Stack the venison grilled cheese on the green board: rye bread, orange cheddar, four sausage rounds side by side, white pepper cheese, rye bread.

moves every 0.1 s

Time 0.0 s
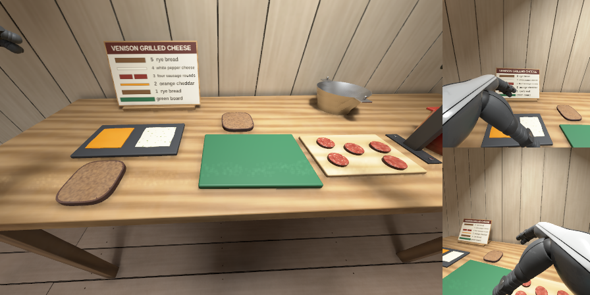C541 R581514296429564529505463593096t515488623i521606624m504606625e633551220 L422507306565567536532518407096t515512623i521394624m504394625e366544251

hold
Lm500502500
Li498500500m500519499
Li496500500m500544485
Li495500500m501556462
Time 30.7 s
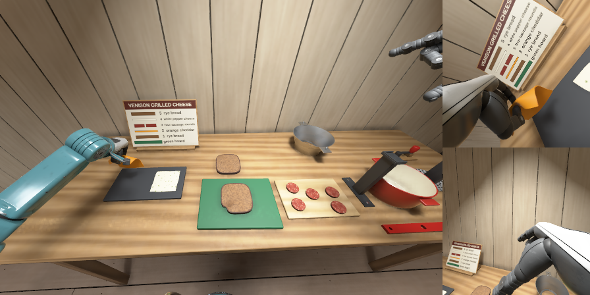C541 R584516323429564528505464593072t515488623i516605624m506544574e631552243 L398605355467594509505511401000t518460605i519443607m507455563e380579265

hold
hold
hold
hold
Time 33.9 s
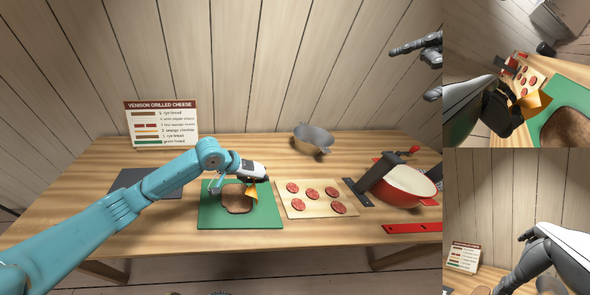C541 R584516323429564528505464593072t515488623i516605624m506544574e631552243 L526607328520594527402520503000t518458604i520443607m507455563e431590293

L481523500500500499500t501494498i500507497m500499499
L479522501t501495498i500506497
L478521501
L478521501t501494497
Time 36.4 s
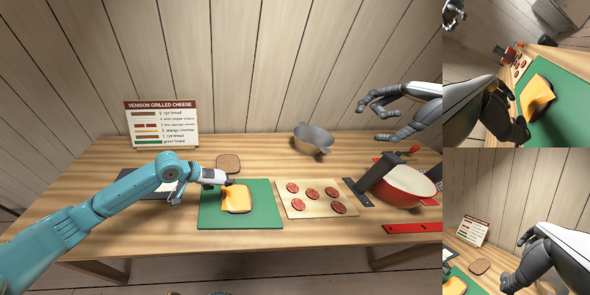C541 R581546322443580518482467593038t516510616i515583615m506544574e630560238 L497616330516594529402520490024t516480607i516426608m506456574e406591282

R492555501498491486500t500503494i500498495 L476496504499481502500
R492555501498491485500t500502498i500498498 L473496505500481502500
R492555501499491485500t500506497i501496499m500500498 L472497506500480502500
R492555500499491485500t500501500i500499500m500500499 L472498505499480502500
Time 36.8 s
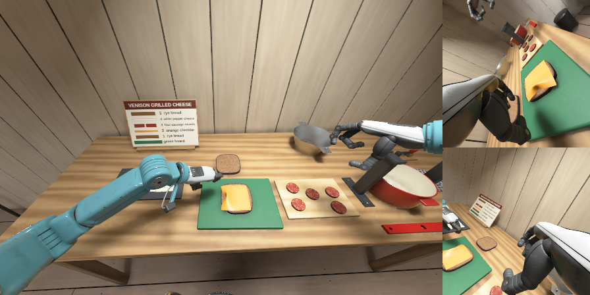C541 R579566323457589511466473590034t516513613i515580612m506544574e629565237 L486614332507595531407518466024t516480607i516426608m506456574e400592276

R492555500499491486500t500503500i500496499m500500499 L473499505499480502500
R492555501499491486500t500505500i500495498m500500497 L475500505500481502500
R492555501499492486500t500506499i501494498 L476501505500481502500
R492555500499492487500t500497497i500504500m500500502 L476501505500481502500
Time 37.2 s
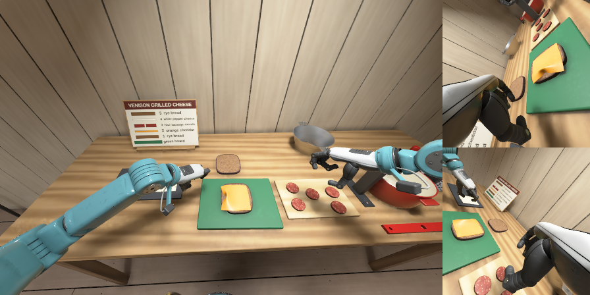C541 R576593323477597504449484584026t515518612i516574610m506544571e626571238 L474614334494595531422515439024t516480607i516426608m506456574e398593272

R492556500499493487500 L476502505499480502500
R492555500499493487500t500495498m500500503 L476502505499480502500
R492553500499492487500 L476502506500480502500
R493544500499493490500 L476503506500481502500
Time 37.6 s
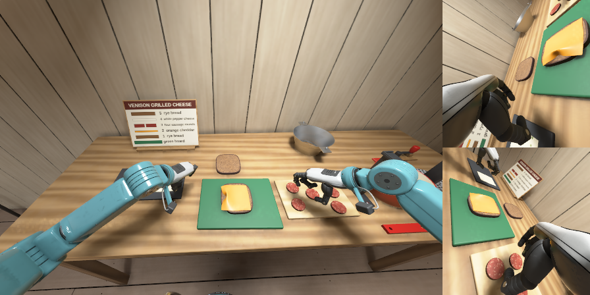C541 R573615322494600501437496578034t515513610i515581611m506544574e622578240 L463615336484595527442513419024t516480607i516426608m506456574e398595269

R495532500499495492500 L476504505499481502500
R498517500 L475505505499481502500
L474506506499480502500
L472507507499480502500
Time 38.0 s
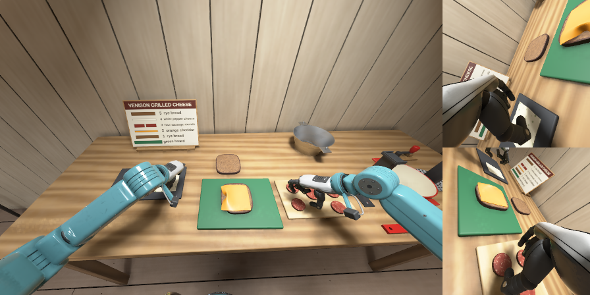C541 R572622322499600500435499576034t516513610i515581611m506544574e620581241 L452617338475595519467511406024t516480607i516426608m506456574e399597267

L472507507499481502500
L473508506498481502500
L474508506498481502500
R500500500 L476507505499482502500
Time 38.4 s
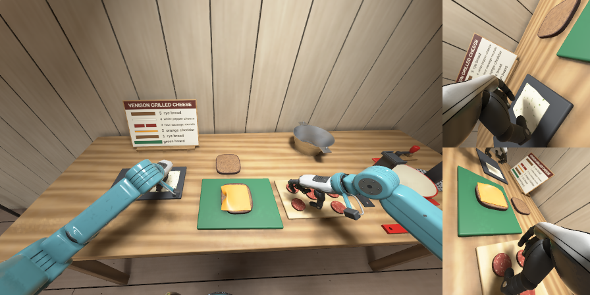C541 R572622322499600500435499576034t516513610i515581611m506544574e620581241 L441621341469595509494508400024t516480607i516426608m506456574e401598266

L480506504499485502500
L488504503500491502500
L496501502500497501500
L500500500
L500500500500500500500
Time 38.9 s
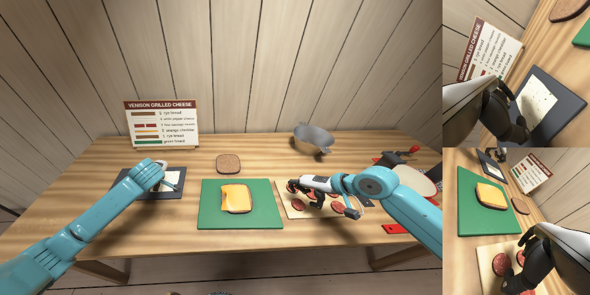C541 R572622322499600500435499576034t516513610i515581611m506544574e620581241 L436622341467594505505507400024t516480607i516426608m506456574e402599267

hold
R500507500
R501518500
R502525500
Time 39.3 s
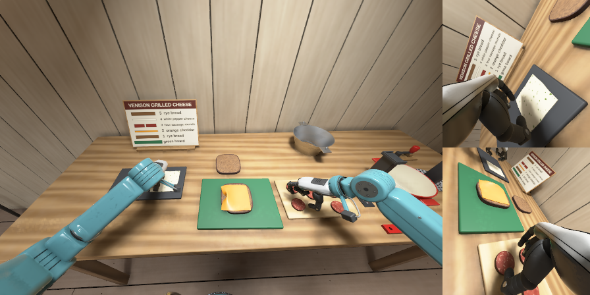C541 R572625322499600500435499576034t516513610i515581611m506544574e619582240 L436622341467594505505507400024t516480607i516426608m506456574e402599267

R501524500
R501521501
R501518501
R500514500
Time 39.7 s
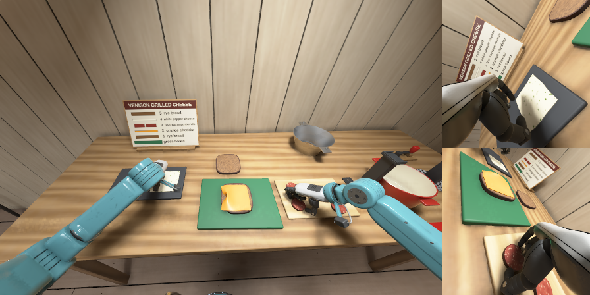C541 R573634323499600501435499576034t516513610i516580611m506544574e617585239 L436622341467594505505507400024t516480607i516426608m506456574e402599267

hold
hold
hold
Rt501505497i501495497
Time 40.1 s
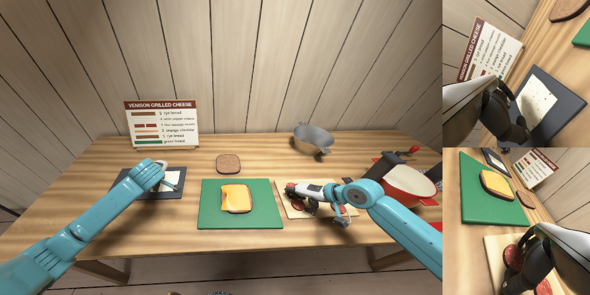C541 R573634323499600501435499576034t515513609i516580611m506544574e617586240 L436622341467594505505507400024t516480607i516426608m506456574e402599267

Rt501506497
hold
R500503499500500500500t500501500i500500499
Rt500501500i500499500m500500499
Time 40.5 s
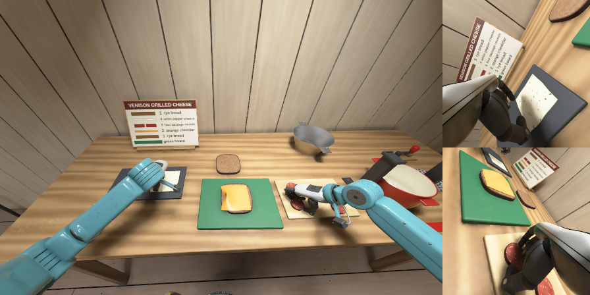C541 R573635323499600501435499576028t516517606i516577608m506544574e617586239 L436622341467594505505507400024t516480607i516426608m506456574e402599267

hold
R501499499m500500498
R501491499
R500484500
R500480500
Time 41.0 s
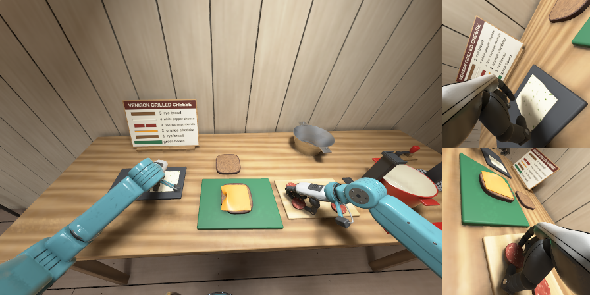C541 R573632323499600501435499576028t516518607i516577608m506544572e618585239 L436622341467594505505507400024t516480607i516426608m506456574e402599267

R500481500
R500482500
R500486500
R500493500
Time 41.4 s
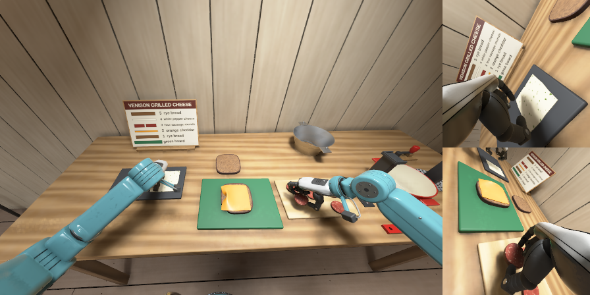C541 R573625323499600501435499576028t516518607i516577608m506544572e619582240 L436622341467594505505507400024t516480607i516426608m506456574e402599267

R500498500
hold
hold
R492498502
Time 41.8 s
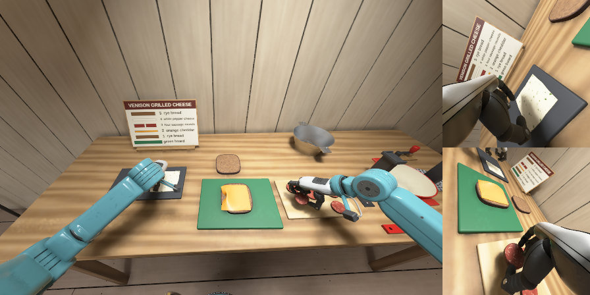C541 R573624323499600501435499576028t516518607i516577608m506544572e619582240 L436622341467594505505507400024t516480607i516426608m506456574e402599267

R482495504500499500500
R470492506
R462490508500498500500
R454490509500498500500
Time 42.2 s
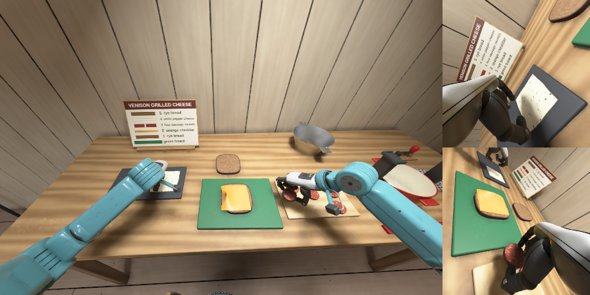C541 R560621325499600500434499575028t516518607i516577608m506544572e615585247 L436622341467594505505507400024t516480607i516426608m506456574e402599267

R450491510500498500500
R447493511500498500500
R447495511500497500500
R446498511500497500500
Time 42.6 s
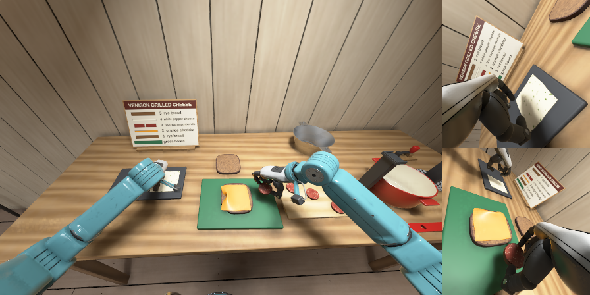C541 R540618329499600500431499573028t516518607i516577608m506544572e602589259 L436622341467594505505507400024t516480607i516426608m506456574e402599267

R447500511501497500500
R447503511
R450505510500498500500
R457508508500498500500
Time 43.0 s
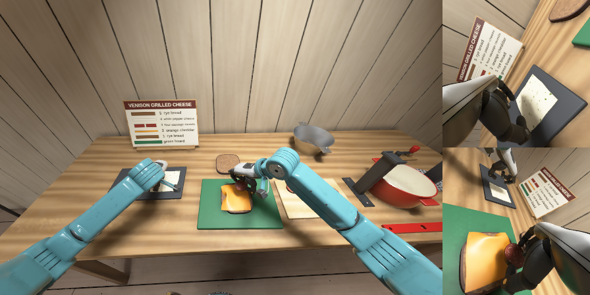C541 R516620334500600500429500570028t516518607i516577608m506544572e586592270 L436622341467594505505507400024t516480607i516426608m506456574e402599267

R466510507501498501500
R476514505
R485518503
R492519501500500500500
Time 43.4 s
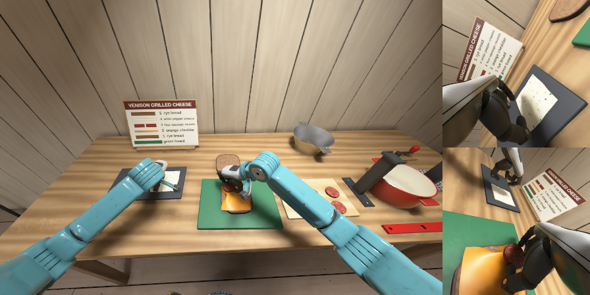C541 R507625336499600501428499569028t516518607i516577608m506544572e577593272 L436622341467594505505507400024t516480607i516426608m506456574e402599267

R498517500
R500510500t500499501i500500501
Rt499497502i499502502m500500501
R500501500t499496503i499503503m500500502
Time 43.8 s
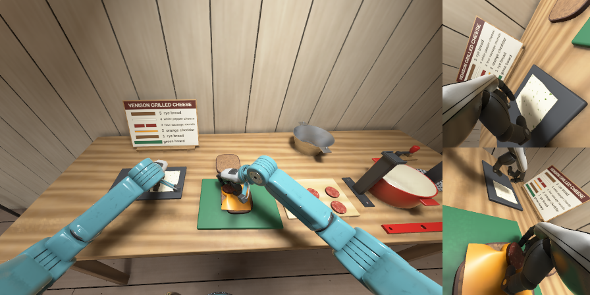C541 R507629336499600501428499569030t516516608i516578609m506544572e576594271 L436622341467594505505507400024t516480607i516426608m506456574e402599267

Rt499496503
hold
hold
hold
